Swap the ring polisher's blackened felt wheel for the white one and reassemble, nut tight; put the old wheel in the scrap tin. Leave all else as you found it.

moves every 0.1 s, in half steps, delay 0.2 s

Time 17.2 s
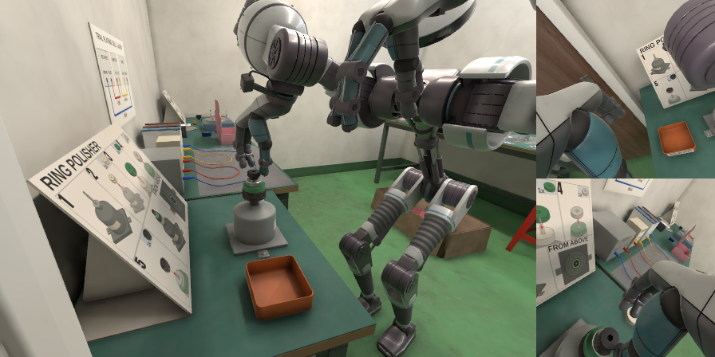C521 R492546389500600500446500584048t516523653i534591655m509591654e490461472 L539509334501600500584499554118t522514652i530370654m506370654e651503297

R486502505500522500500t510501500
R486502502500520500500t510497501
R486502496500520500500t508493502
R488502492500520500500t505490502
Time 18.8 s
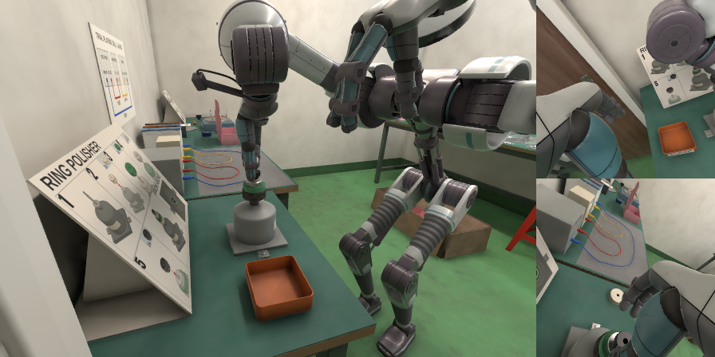C521 R491545386500600500499500600057t518514653i534591655m509591654e491464464 L539509334501600500584499554118t522514652i530370654m506370654e651503297

R521500503499520499500t502507500
R519500507499520499500t502507500
R513500499500520500500t503507500
R505500479501518499500t504507499
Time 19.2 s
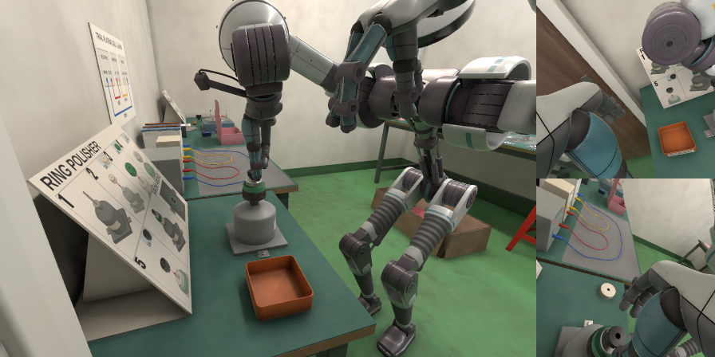C521 R495545386500600500513500599052t517518653i534591655m509591654e491464464 L538509334501600500584499554118t522514652i530370654m506370654e651503297

R492500467501518499500t504508499
R476500470499520499500
R471500483500516500500t501500500
Rt500499501
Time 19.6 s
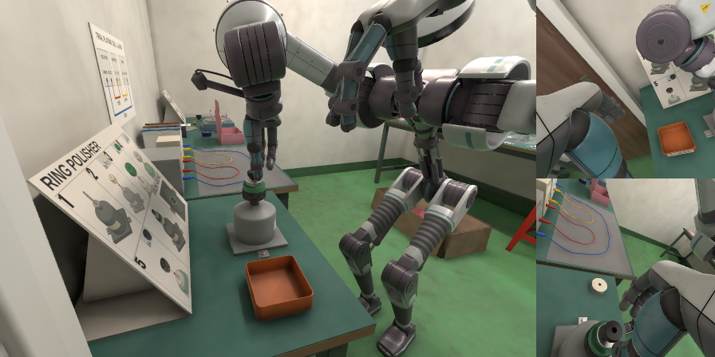C521 R495545382500600500526500597045t521525653i534591655m509591654e491467460 L539509334501600500584499554118t522514652i530370654m506370654e651503297

hold
R500500500499500501500
R500500500
hold
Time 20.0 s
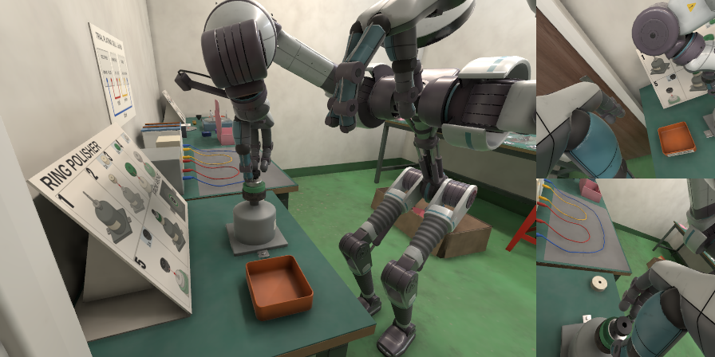C521 R492545380500600501531499595046t521525653i534591655m509591654e491468459 L538509334501600500584499554118t522514652i530370654m506370654e651503297

Rt500502500i500498500m500499500
Rt500506500i500495500m500495500
Ri500495500
Rt500505500i500495500m500495500
